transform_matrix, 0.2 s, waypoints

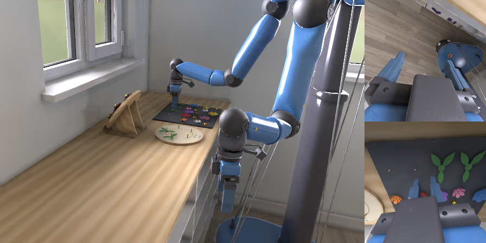R 489 -448 53, 0 1 -100, -12 -99 -1, 24. L 330 487 92, 0 0 -100, 0 -100 0, 94. Base. Camera 478 1282 603, -2 -94 -35, -100 0 6
right matrix: 0.992 -0.122 0.002 0.489 -0.122 -0.992 0.011 -0.448 0.000 -0.011 -1.000 0.053; gripper: 0.024
left matrix: 1.000 0.000 0.000 0.330 0.000 -1.000 -0.001 0.487 0.000 0.001 -1.000 0.092; gripper: 0.094
base: 0.000 0.000 0.000

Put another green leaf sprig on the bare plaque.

right matrix: 0.968 -0.251 0.001 0.489 -0.251 -0.968 -0.004 -0.490 0.002 0.004 -1.000 0.043
left matrix: 1.000 0.000 0.000 0.330 0.000 -1.000 0.000 0.488 0.000 0.000 -1.000 0.092
